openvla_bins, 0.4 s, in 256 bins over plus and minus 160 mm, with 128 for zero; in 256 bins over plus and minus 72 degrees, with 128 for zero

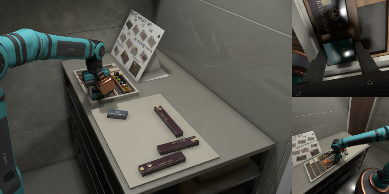R -227 -13 1350, 0 85 53, 91 -22 36, 51. Camera 744, 1 -85 -53

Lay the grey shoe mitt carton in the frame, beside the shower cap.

135 118 111 128 121 124 118
